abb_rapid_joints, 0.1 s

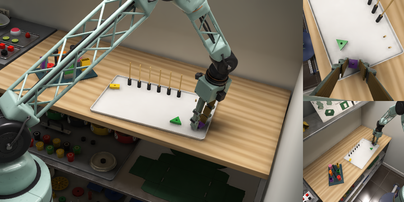R joints 34 49 95 17 39 -113, 741 -413 885, 8 17 -98, 91 -42 0, 47. Torso joints 151. Base. Camera -692 -731 1987, 76 29 -57, 40 -91 7
MoveAbsJ [34.4,48.9,95.2,16.7,38.9,-112.8], vmax, fine, tool0;
g_MoveTo 47.5;
Set_torso [151.3];
Set_base [0.0,0.0,0.0];

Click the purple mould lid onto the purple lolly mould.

g_MoveTo 7.4;
Set_base [0.0,0.1,0.0];
